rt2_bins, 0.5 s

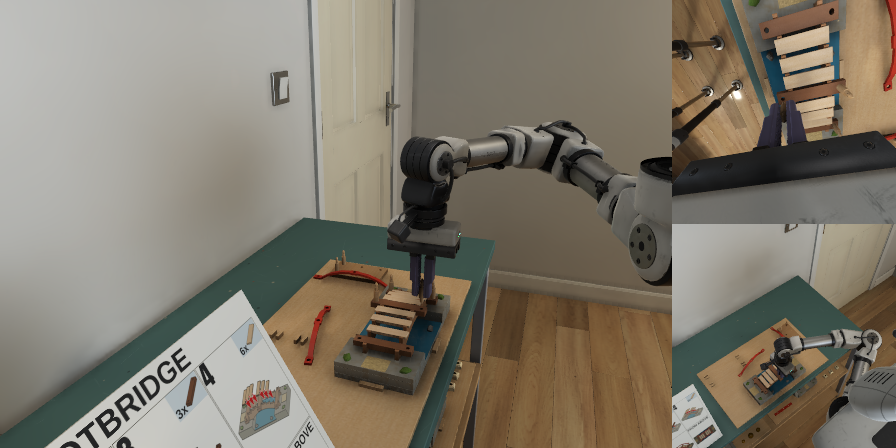R 593 -7 118, 0 0 -100, 100 0 0, 9. Base. Camera 416 765 529, 37 -86 -35, -92 -39 -3

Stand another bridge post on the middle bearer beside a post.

0 127 129 123 128 128 128 240 128 128 128
